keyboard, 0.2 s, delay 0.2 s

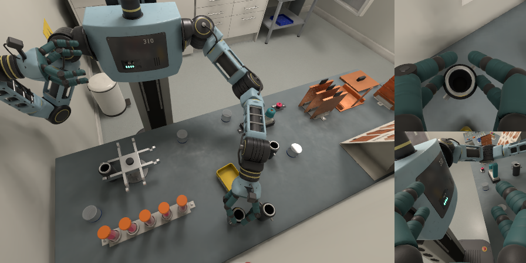R -335 354 479, 90 16 41, 35 29 -89, 85, tips 19 -51 131, 19 51 131, -19 51 131, -19 -51 131. L 153 625 110, -14 71 -69, -98 0 20, 11, tips 19 17 128, 19 -11 126, -19 -29 131, -19 29 131. Base. Camera 1541, 3 82 57, 100 -4 0

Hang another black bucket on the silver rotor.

R> x1 L> a31 r30 w10 e2 x1
